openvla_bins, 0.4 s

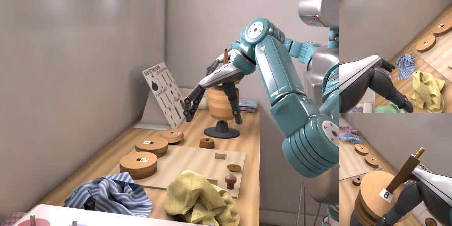R 237 -148 1755, -4 100 2, -99 -4 -14, 96, tips 16 -18 120, 21 114 120, 4 111 122. L 107 10 969, -2 97 24, 98 7 -21, 96, tips 15 12 123, 21 -106 124, 4 -106 125. Base. Camera 1289, 2 -97 -24

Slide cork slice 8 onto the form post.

128 147 133 128 128 128 255 127 128 127 128 128 128 128 128 128 128 128 128 128 128 128 255 128 128 128 128 128 128 128 128 128 128 128 128
